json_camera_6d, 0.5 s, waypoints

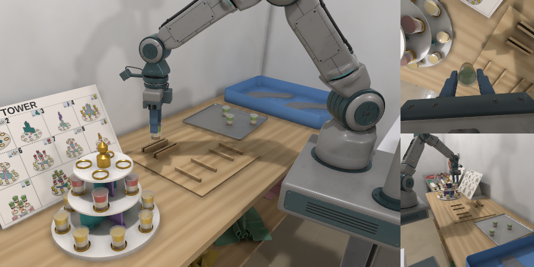R -130 -23 1003, -5 90 44, 10 -43 90, 37. Camera 630, 6 -90 -43
{"arm": {"position": [-0.130, -0.023, 1.003], "rotation": [-0.994, -0.092, 0.066, 0.099, -0.433, 0.896], "gripper": 0.037}}

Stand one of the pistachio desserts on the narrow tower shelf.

{"arm": {"position": [-0.170, -0.002, 0.882], "rotation": [-0.994, -0.091, 0.065, 0.098, -0.431, 0.897], "gripper": 0.031}}
